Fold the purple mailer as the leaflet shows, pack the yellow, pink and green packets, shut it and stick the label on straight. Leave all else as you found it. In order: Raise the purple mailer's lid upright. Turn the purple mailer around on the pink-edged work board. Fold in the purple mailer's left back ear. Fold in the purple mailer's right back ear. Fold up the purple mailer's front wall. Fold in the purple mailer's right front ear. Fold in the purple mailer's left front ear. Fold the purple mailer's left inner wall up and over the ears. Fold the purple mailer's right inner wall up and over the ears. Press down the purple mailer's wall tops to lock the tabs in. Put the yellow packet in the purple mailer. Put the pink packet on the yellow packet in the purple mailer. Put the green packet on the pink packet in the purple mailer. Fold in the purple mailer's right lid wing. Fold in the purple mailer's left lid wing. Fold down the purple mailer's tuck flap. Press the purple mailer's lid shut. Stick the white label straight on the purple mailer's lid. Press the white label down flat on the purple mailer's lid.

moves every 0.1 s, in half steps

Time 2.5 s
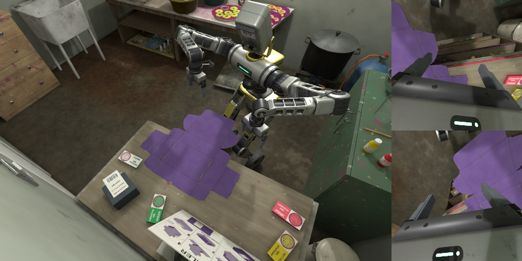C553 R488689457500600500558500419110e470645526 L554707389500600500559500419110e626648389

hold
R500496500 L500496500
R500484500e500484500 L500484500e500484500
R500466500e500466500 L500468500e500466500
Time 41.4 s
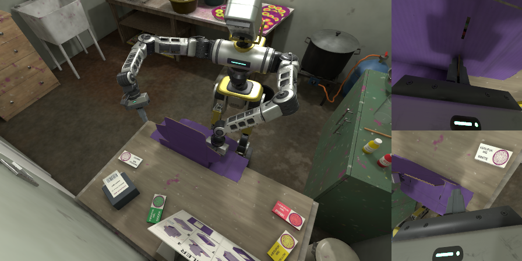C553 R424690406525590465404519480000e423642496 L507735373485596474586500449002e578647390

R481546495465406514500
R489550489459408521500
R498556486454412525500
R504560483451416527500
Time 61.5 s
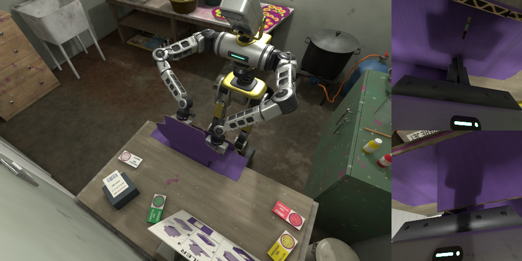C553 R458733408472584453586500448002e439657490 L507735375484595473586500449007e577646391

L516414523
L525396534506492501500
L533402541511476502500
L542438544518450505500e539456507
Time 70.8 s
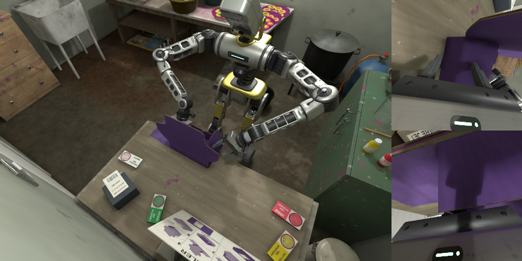C553 R458733407471584454585500447002e439658489 L512715375429571500435435540069e613644390

L467520520497500492500
L469518519493500486493e437466497
L470520516486500476500e426460502
L476524514481500469497e419466505
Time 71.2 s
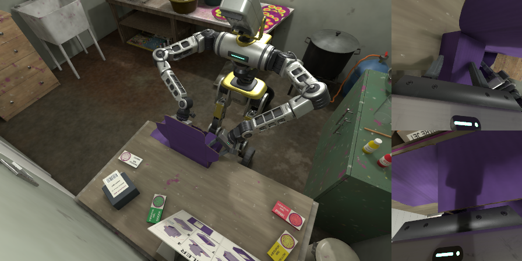C553 R458733407471584454585500447002e439658489 L506719379437577495429445544060e600637390

L486522505479500466500e437484504
L496520498480500467492e452504501
L502522496484500472500e470514499
L501522497485500479490e474518498
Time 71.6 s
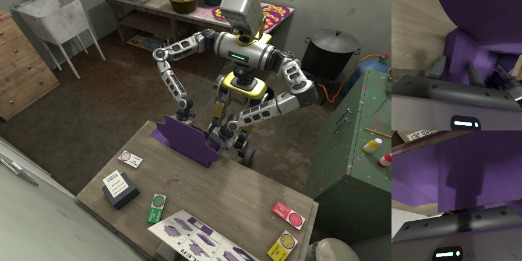C553 R458733407472584454585500447002e440657489 L504723380456588483419470550050e589636390

L505522494488500479491e477518499
L503522498489500481500e476518500
L503518498494500487500e483514500
L503510498498500494500e494508499
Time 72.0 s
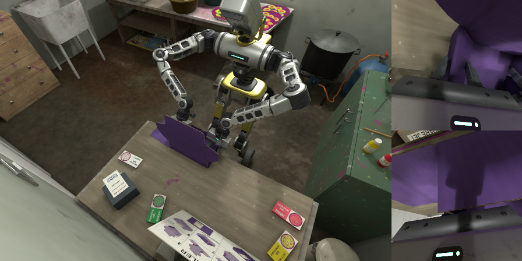C553 R458733408471584454585500447002e440658489 L505726380468591475416484552041e585639390

hold
hold
hold
hold
L511516485486500490493e490512500
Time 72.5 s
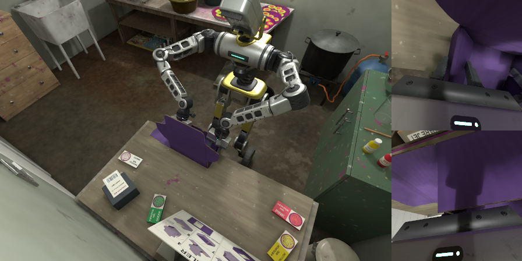C553 R458733408471584454585500447002e440657489 L505726379469591474416486553039e585639390

L517526476475502481481e484526499
L512528482485502481500e484528499
L509530489502498484490e486520500
L510532490508498490490e488512501
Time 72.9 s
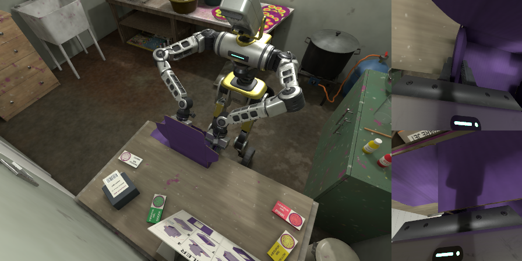C553 R458734408471584455585500447002e440658489 L506728378477592467416498554022e582643390

R504516502498498501524 L509532492504500492490e493512500
R504514502 L510534493502500492490
R504510502 L510534493502500492490
R503504508498500501500
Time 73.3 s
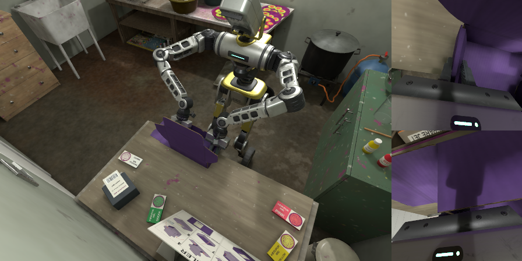C553 R458733408472584455585500447025e440658489 L506728378477592468416497554021e582643390

R503492512498502501500
R507466522
R518436534497502499500 L510536493
R524416546498508494500
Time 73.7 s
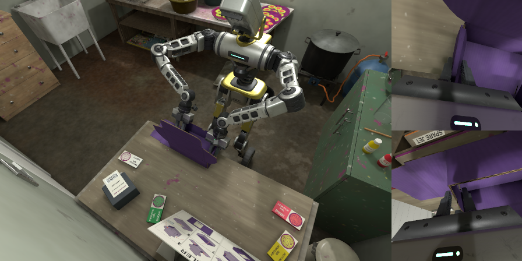C553 R461723415471584454584499445026e437653493 L506728378477592468416497554020e582643390

R521414551500518486500
R499442549500540471500e484472547
R479474541498560455500e483490553
R469490536498570448500
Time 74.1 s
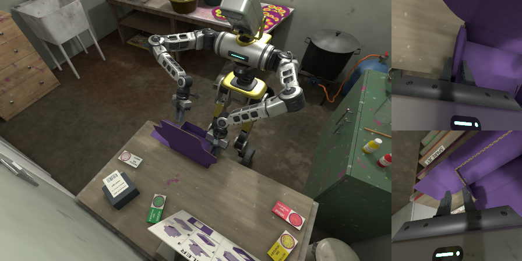C553 R460712426479590461557479421026e433647504 L506728378477592468416497554020e582643390

R469492533497570446500
R472492534496570447500
R471490532497570449500
R471490532498570448500
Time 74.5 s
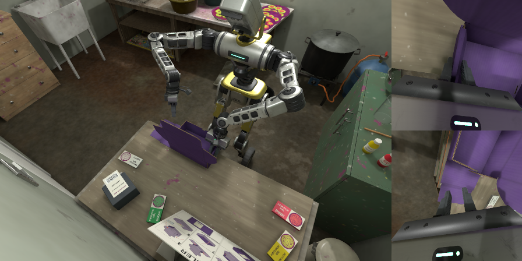C553 R454709434497594465497465406026e431650518 L506728378477592468416497554020e582643390

R470490530498570448488
R469496529501570448500
R469508526504568449500e502506549 Le488514501
R468526524511568449500
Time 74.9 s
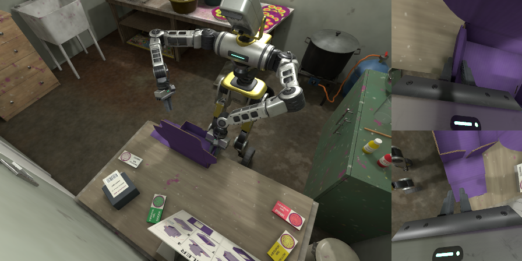C553 R448709441515592463438480424014e430652531 L506728378477592469416497554020e582643390

R467540523518568449500
R466546521521568449500
R465546519521566449500
R466546518521566449500
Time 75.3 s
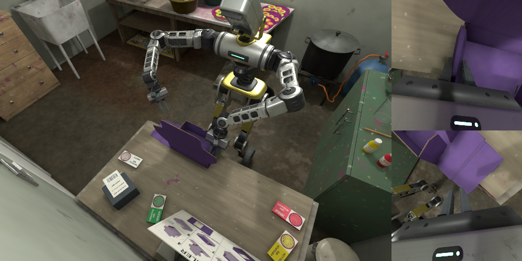C553 R441718446533588465408521466014e431656535 L506728378477592469416497554020e582643390

R466546518522566451500
R465546519522566451500
R465546519521568449500
R465544516519568450500
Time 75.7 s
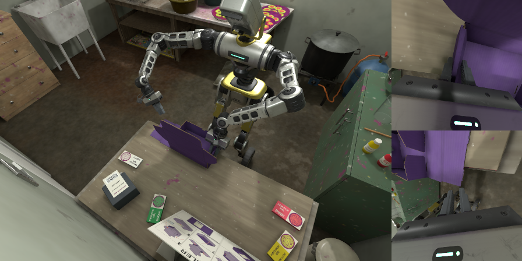C553 R433728451546578458420557519014e432661537 L506728378477592469416497554020e582643390

R466540514518560456500
R478526507512536472500
hold
hold
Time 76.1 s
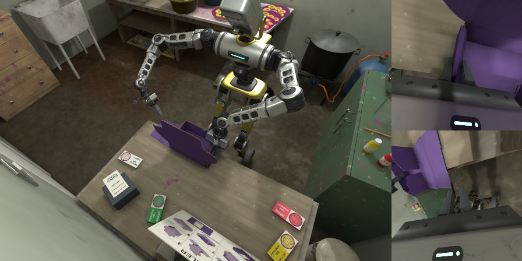C553 R430732453549573453438567540014e432664538 L506728378477592469416497554020e582643390

hold
R498502497500500500500
hold
L507528493
L503516493
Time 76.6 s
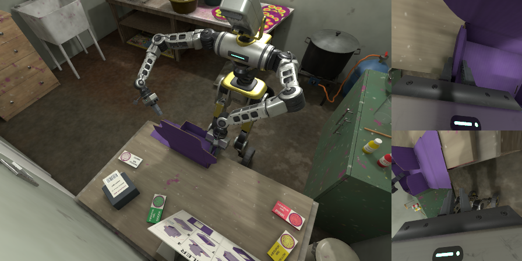C553 R430732453549573452438567540014e432664538 L506728378477592469416497554020e582643390

L499510496500502493512
R499502498 L494510499
L493516505498500494513
L497520502
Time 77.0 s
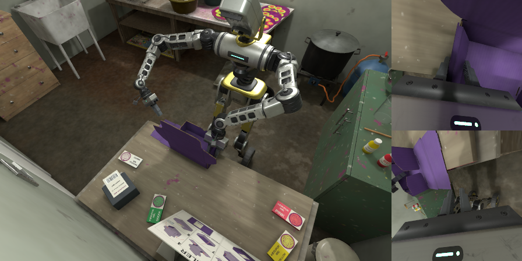C553 R430732453549573453438567540014e432664538 L505730378479593469416499554033e580644390

L503520501499500498495
L508512494
L510506493500500500490
L510502493
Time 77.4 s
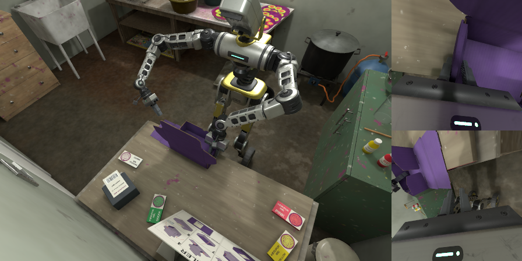C553 R430732453549573453438567540014e432664538 L506732377479593469416499554023e580645390

L510502493499500498496
hold
hold
hold
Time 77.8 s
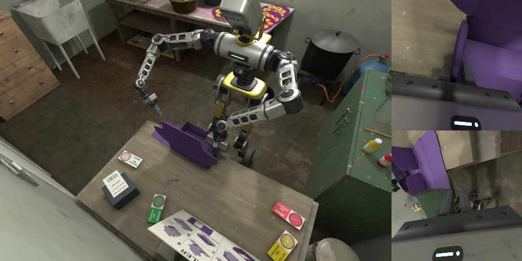C553 R430732453549573453438567540014e432664538 L507732376479593469416499554022e581645390

L500504500501500497490
L500504500501500497490
L501506502499500498492
L500506500499500498492
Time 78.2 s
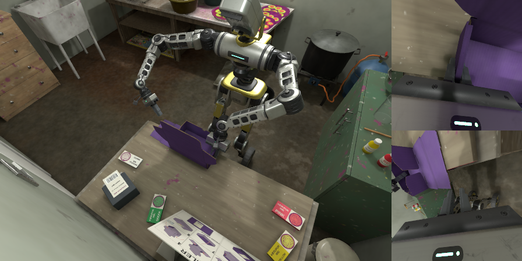C553 R430732453549573453438567540014e432664538 L507732376479593469416499554009e581645390

L498506501499500498495
L498506501500500500495
hold
hold
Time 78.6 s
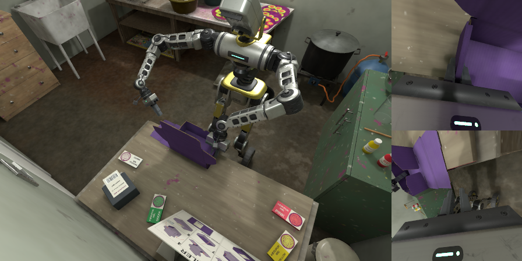C553 R430732453549573453438567540014e432664538 L507732376480593468416500554009e581645390

R514532485e499506484
R527562472500502500500e499518470
R531566467e500524464
R530548473
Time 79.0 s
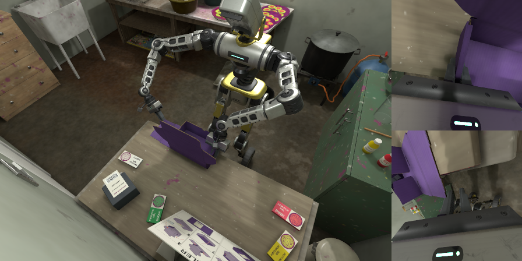C553 R435744447548573452438567540014e432667533 L507732376480593469416500554009e581645390

R521500481
R509456489
R503434483498502501500
R504434471495506503500
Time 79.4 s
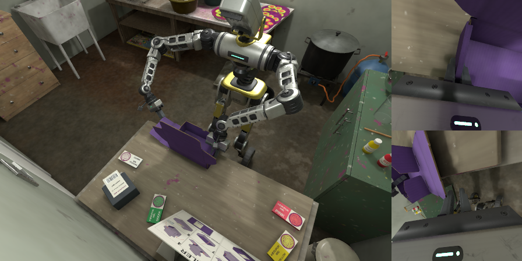C553 R437735444547573451438567541014e431665533 L507732376480593468415500553009e581645390

R494440448490512507500
R486442427485516510506 L499506503
R492444404486518515500 L502504499
R508446391487516516512 L504502495
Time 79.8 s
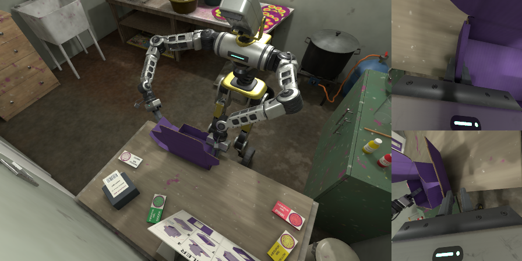C553 R435723428534572440437565542030e431661529 L509732374483593467413502550010e581645390

R536450400491510511500 L509502484
R562456414495504503515e500472437 L511502478
R569466424498500501500e504470432 L526502463501504502500
R572476422498498501515 L531502457
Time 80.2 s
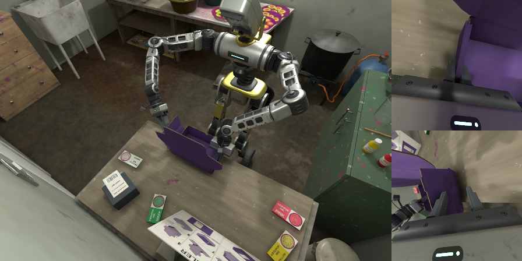C553 R448714409531571437435564541058e431655515 L513732368480593468415500552009e586645389

R575490418 L534502450500500500500
R576498417500500500510 L536502446e535516495
R576508417 L538502445e538518496
R575514418500498500500 L539502444500498500500
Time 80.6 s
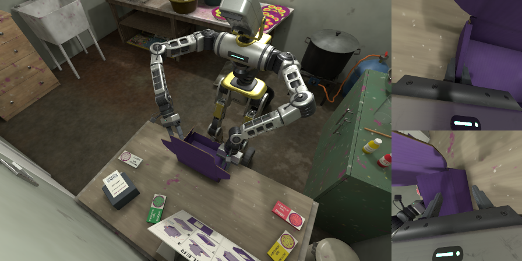C553 R465714391531571437435564541070e436653496 L521732357481593468415500553009e594648388

R571518423 L536502446
R565520429501498502496 L532502451
R561518437503498508500 L528502459500496500500
R553518447507498514495 L522502468
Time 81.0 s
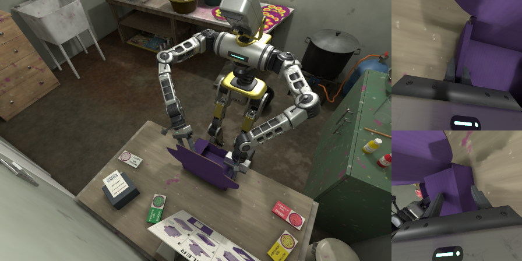C553 R479717376529573439432561541060e447655478 L528732347481593468414500551009e599649388

R544520458513498523500 L516504474
R533522470519500531497 L512504482
R518522483521500534500 L506506491
R507522495519500531492
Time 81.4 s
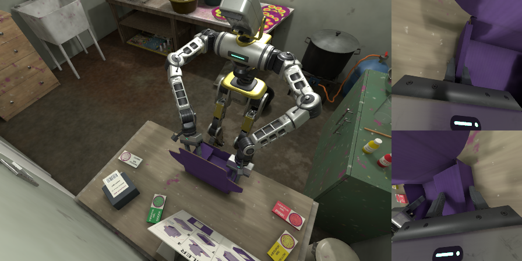C553 R484721370511585449421539547053e461650465 L531732344481593468414500551009e601650388

R499526503518500526500
R499528503516500523490
R496532505515498521500
R499532503515498519500
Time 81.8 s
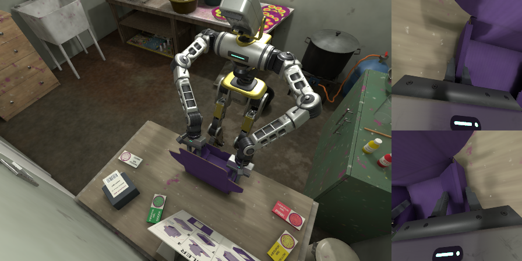C553 R483724371496591458416519550041e469648460 L531732344481593468414500551009e601650388

R499522503510500510500
R498512501502500503497
hold
hold
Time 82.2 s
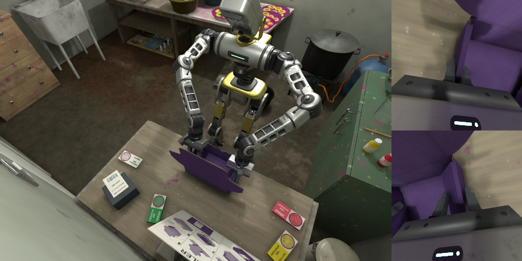C553 R483726371492591460415515551039e472649458 L531732344481593468414500551009e601650388

R499518503507500507496
R498530504512500514493 L494506502500500500510
R501534504 L494506502501500502507
R496532505502500503495e497526499 L499502498498500501500
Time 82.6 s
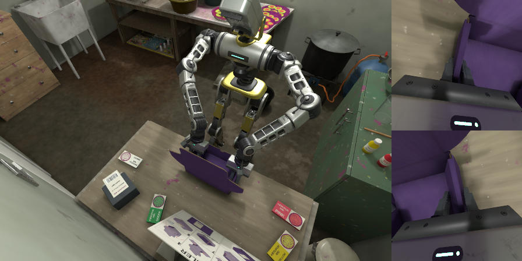C553 R482730372485592465415506552028e476651456 L531732344481593468414500551016e600650388

R487524509499500513500e494516502 L499502496491500501500
R483520511499500523500e499508498 L500506490486502500500
R484520508502500521500e506518498 L503516491486502497500e498500501
R492526503505500511500e508530497 L505526494491500494500e485504496
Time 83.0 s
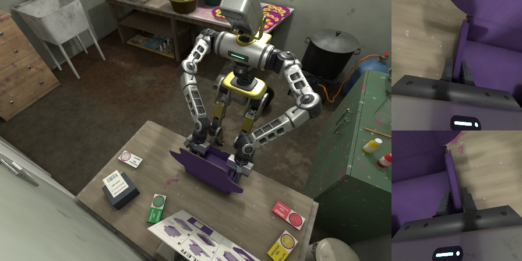C553 R481732373474590464414496551028e476654456 L530732343480590461415504552017e600650388

R492528503e506524498 L507528495494498495500
R492528503503502505472e504518499 L507528495497498495491
L507528495497498495491
L507528495495498496491
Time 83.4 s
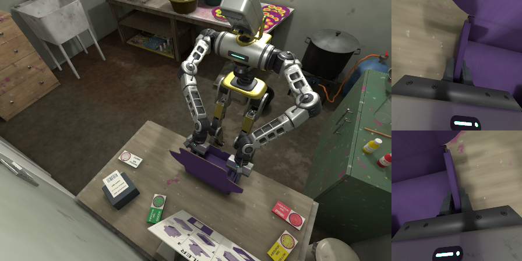C553 R481732373476590465415497552015e476657456 L531732343480590462414503552012e600650388

L505528497494500495493
L503528498494500495494
L502528499494500495494
R497528499 L500530500494500495495
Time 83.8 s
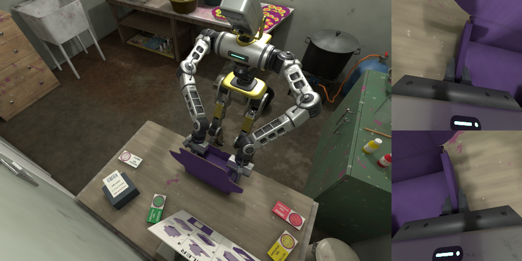C553 R480732373476590464414498552009e475656457 L531732343480590462414503551009e600650388

R497534499 L502536499493500493495
R497540499 L502542499493500493495
R497542499
hold
hold
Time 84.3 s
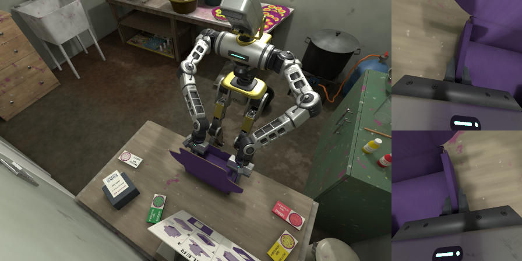C553 R480732373476590464414498551009e475657457 L531732343479590462414502552009e600650388

R497542499504500509510 L502544499492500491510
R497542499504500509505 L502544499492500491505
L501538497
hold
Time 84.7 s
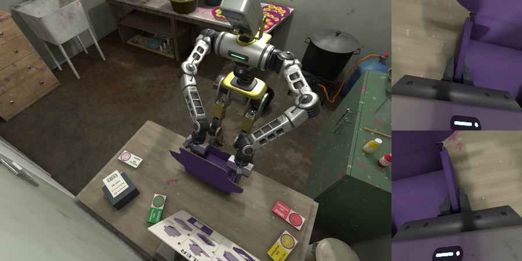C553 R480733374476591467414496551014e476658456 L531733343482591463415505553014e599650388

hold
hold
hold
hold
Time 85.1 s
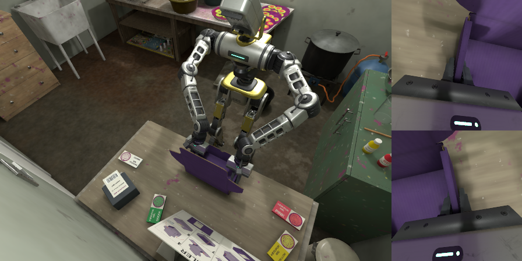C553 R480734374475591468414495551014e477658456 L531733343482591463415505553014e599650388

hold
hold
hold
hold
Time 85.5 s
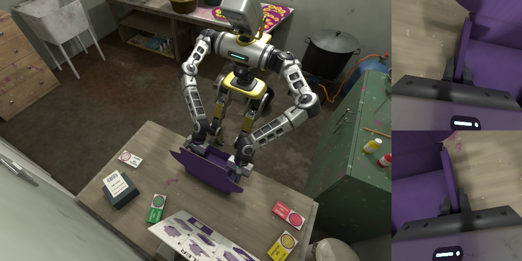C553 R480734374475591468414495551014e477658456 L531734343483591463415505553014e599650388

hold
hold
hold
hold
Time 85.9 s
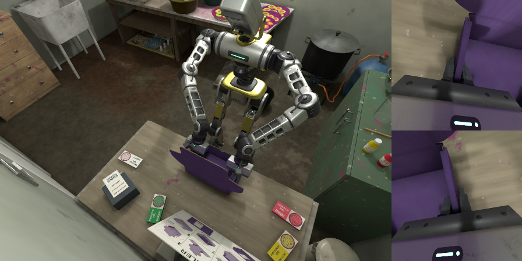C553 R480734374475591468414495551014e477658456 L531734343483591463415505553014e599650388

hold
hold
hold
R499496498491502501516 L502498499496496508516
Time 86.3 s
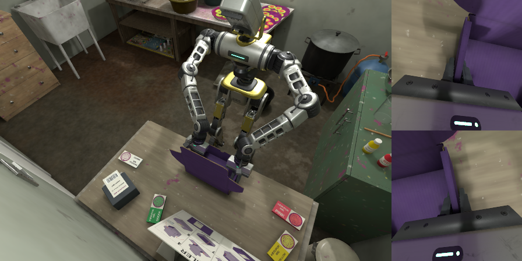C553 R481733374476592468414495551019e477658456 L531733343482591464415505553015e599650388

R502456503487502495500 L505462504499496513500
R510412518 L513418515495496511500
R518392544496498501500 L521392539495502506500
R502412574508484502500 L528408556497518499500e567452520
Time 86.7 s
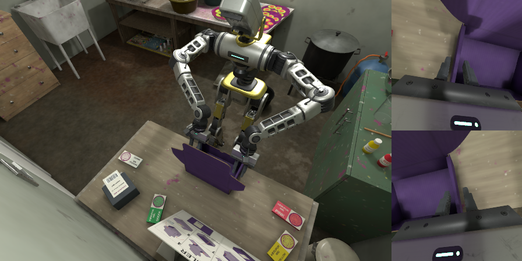C553 R483715381478591464413499549030e468643461 L535716349477590463416500554030e610643390

R481438596521468503484 L531434566501538494540
R463456610526454502500 L530456572500552490540
R455464615524446500500e423462586 L529468575498562487514
R447470614519440499500 L528478573497566485500
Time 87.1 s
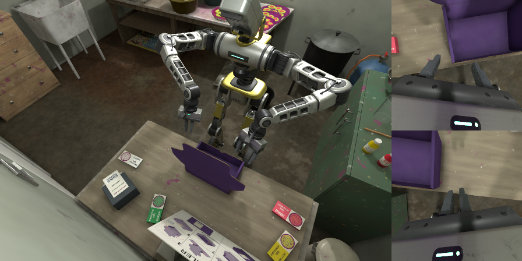C553 R475705405488595473401492515014e452632477 L541706365471592473445507583074e624639395

R441476608511436498500 L526484570495564486500
R437484606501438494500 L529486567494564485500
R437492606495444493500 L533484567494564485500
R446496612493452493500 L537484569495564486500e537502523
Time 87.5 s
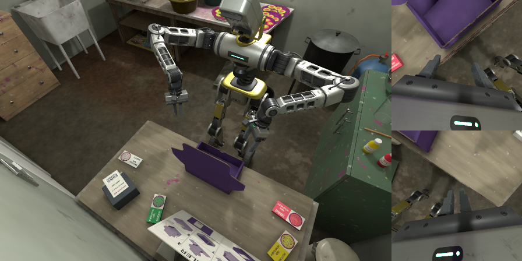C553 R462702428503595470404494471014e436633506 L548702380471594483492515599074e634640399

R456498617495458493500 L542484568495564486500
R467498622498462497500 L545486569495564486500
R472498626499466498500 L546490568496562483500
R475496626502470503500 L543494560498558482500
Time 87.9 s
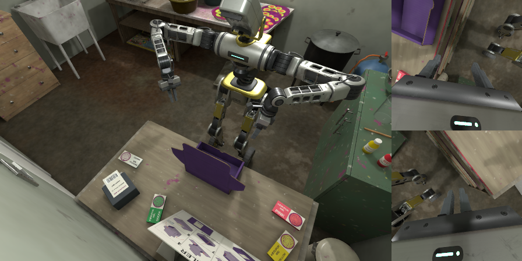C553 R454701455513594469416494447014e432642538 L558699395476597493540517590074e643642405

R475494626505470507500 L538498549499548484500
R473494627507470510500 L524502527499528491500
R469494625507470514500 L508502509
R467496615507470517500
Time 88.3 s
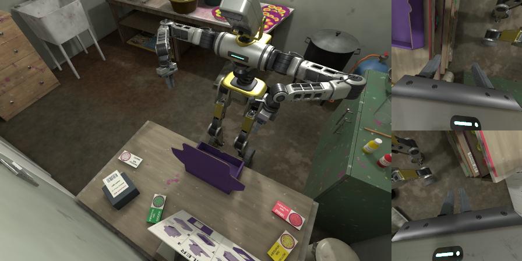C553 R448700482510596475431489429014e441654564 L562699400480598496556515581074e645644407

R466498603507472517500e556560568
R469498586507478514500
R476498567507482510500
R485500539505490507500
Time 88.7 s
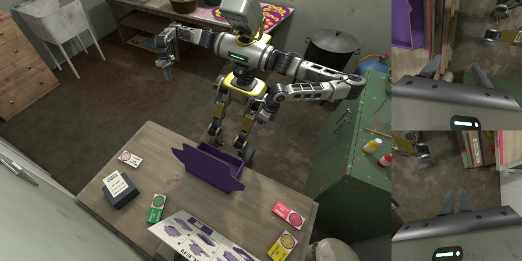C553 R443699498504598480444486419014e453665577 L562699400480598496556515582074e645644407

hold
hold
R498500501
hold
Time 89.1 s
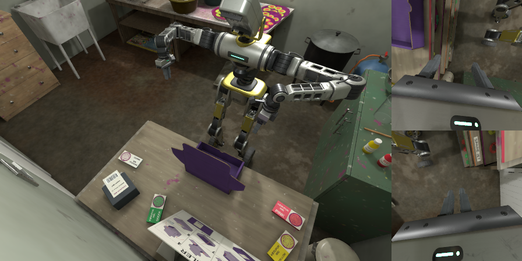C553 R442699499504598480444486418014e453666578 L562699400480598496556515582074e645644407

hold
L501500502
hold
L501500502
R498500501
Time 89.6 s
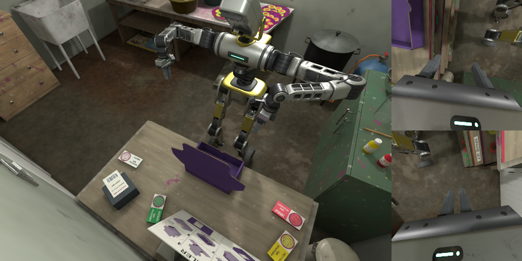C553 R442699499504598480444486418014e454666578 L562699400480598496556515582074e645644407

hold
hold
B500500504
B500500517
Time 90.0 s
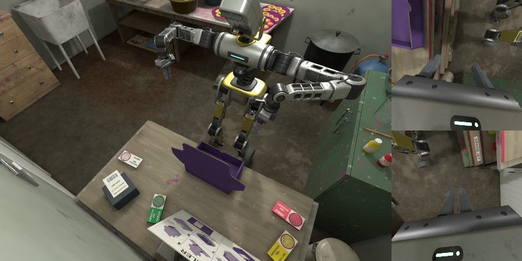C553 R442699499504598480444486418014e453666578 L563699400480598496555515582074e646644407

B500500534
R502500499 L502500499 B500500549
R502500496 B500500559
L503500501 B500500563
